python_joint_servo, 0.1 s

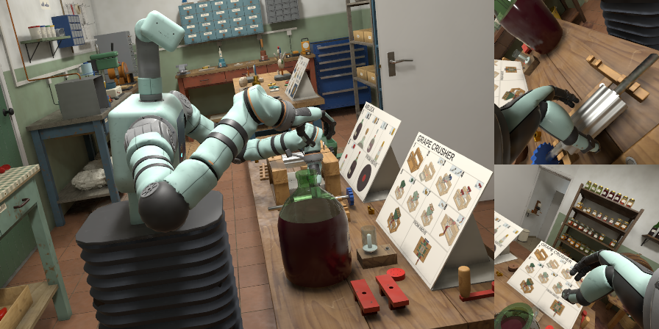R joints 15 78 16 133 91 -68 67, 446 -271 1123, 31 40 -86, 92 8 37, 26, tips 13 20 105, 20 59 105, 5 58 106. L joints 40 34 -27 91 98 -113 -15, 477 186 811, -1 30 -95, -1 95 30, 72, tips 13 3 105, 20 -82 106, 6 -82 105. Torso joints 244. Base. Camera 274 -1403 1409, 0 96 -27, 99 -4 -15
right.servo_j([0.266, 1.362, 0.286, 2.323, 1.595, -1.184, 1.170])
right.gripper.move(0.026)
right.move_thumb(0.013, 0.020, 0.105)
right.move_index(0.020, 0.059, 0.105)
right.move_middle(0.005, 0.058, 0.106)
left.servo_j([0.698, 0.592, -0.466, 1.583, 1.707, -1.966, -0.259])
left.gripper.move(0.072)
left.move_thumb(0.013, 0.003, 0.105)
left.move_index(0.020, -0.082, 0.106)
left.move_middle(0.006, -0.082, 0.105)
torso.move(0.244)
base.move(0.000, 0.000, 0.000)

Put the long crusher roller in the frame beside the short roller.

right.move_thumb(0.013, 0.020, 0.104)
left.servo_j([0.667, 0.571, -0.458, 1.555, 1.652, -1.930, -0.318])
